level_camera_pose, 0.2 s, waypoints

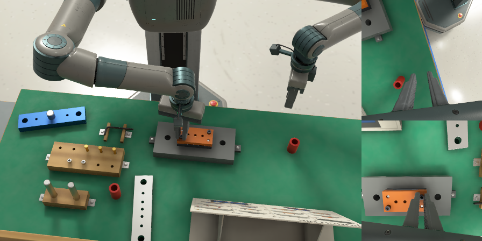R 2 1187 747, 0 100 0, -96 0 26, 11. L 346 1129 841, 0 100 0, 28 0 96, 28. Base. Camera 2117, 0 83 56, 100 0 0
R501797437500600500404500526011 L587782460500600500528500596028 B500500500

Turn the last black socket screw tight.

R501797437500600500403500526023 L587782460501600500528500596027
